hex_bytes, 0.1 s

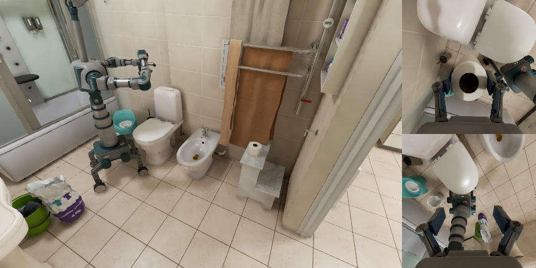R -483 595 1659, 0 100 0, 50 0 -86, 96. L -598 760 2038, 12 99 0, -10 2 -99, 65. Base. Camera 1621, 1 58 82, 100 -1 0

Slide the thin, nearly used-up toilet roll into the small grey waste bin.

8008008008008008000006FB84E87D7EF7F68216B8800800800
